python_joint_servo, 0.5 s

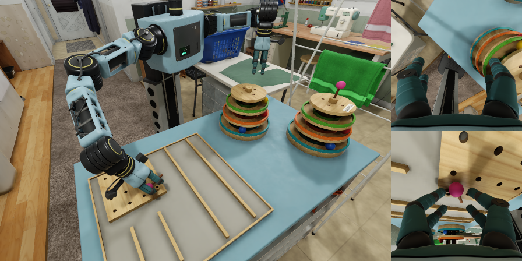R joints 53 86 -71 66 119 -82 158, 382 -546 52, 3 43 -90, -100 7 0, 38, tips 19 -27 131, 19 27 131, -19 27 131, -19 -27 131. L joints 94 43 -79 111 -82 102 3, 426 135 223, 0 0 -100, 41 -91 0, 112, tips 19 66 131, 19 -66 131, -19 -66 131, -19 66 131. Torso joints 670. Base. Camera 728 -740 555, -48 61 -63, 80 60 -3
right.servo_j([0.934, 1.506, -1.239, 1.157, 2.085, -1.428, 2.754])
right.gripper.move(0.038)
right.move_thumb(0.019, -0.027, 0.131)
right.move_index(0.019, 0.027, 0.131)
right.move_middle(-0.019, 0.027, 0.131)
right.move_ring(-0.019, -0.027, 0.131)
left.servo_j([1.647, 0.752, -1.385, 1.930, -1.435, 1.773, 0.045])
left.gripper.move(0.112)
left.move_thumb(0.019, 0.066, 0.131)
left.move_index(0.019, -0.066, 0.131)
left.move_middle(-0.019, -0.066, 0.131)
left.move_ring(-0.019, 0.066, 0.131)
torso.move(0.670)
base.move(0.000, 0.000, 0.000)

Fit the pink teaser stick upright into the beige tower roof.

right.servo_j([0.925, 1.496, -1.243, 1.145, 2.085, -1.415, 2.747])
right.gripper.move(0.037)
right.move_thumb(0.019, -0.025, 0.131)
right.move_index(0.019, 0.025, 0.131)
right.move_middle(-0.019, 0.025, 0.131)
right.move_ring(-0.019, -0.025, 0.131)
